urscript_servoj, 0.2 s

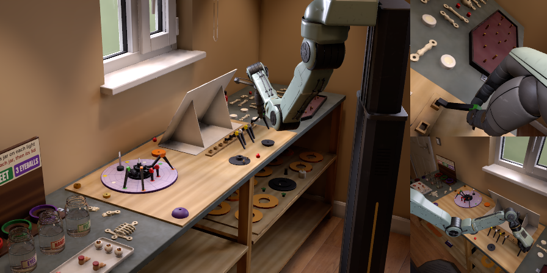R joints 69 34 77 -26 -85 42, 254 -672 82, 0 0 -100, -43 -90 0, 0, tips 20 45 148, 22 68 150, 8 52 87, -13 48 77. Torso joints 584. Base. Camera 281 1857 979, 9 -92 -37, -100 -10 1
servoj([1.2089, 0.5969, 1.3463, -0.4492, -1.4761, 0.7412])
rq_move(255)
set_thumb([0.020, 0.045, 0.148])
set_index([0.022, 0.068, 0.150])
set_middle([0.008, 0.052, 0.087])
set_ring([-0.013, 0.048, 0.077])
set_torso([0.584])
set_base([0.000, 0.000, 0.0000])

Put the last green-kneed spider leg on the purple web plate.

servoj([1.2071, 0.6073, 1.3712, -0.4486, -1.5086, 0.7270])
set_thumb([0.021, 0.053, 0.146])
set_index([0.024, 0.058, 0.147])
set_middle([0.008, 0.052, 0.083])
set_ring([-0.013, 0.048, 0.074])
set_base([0.000, 0.000, -0.0004])
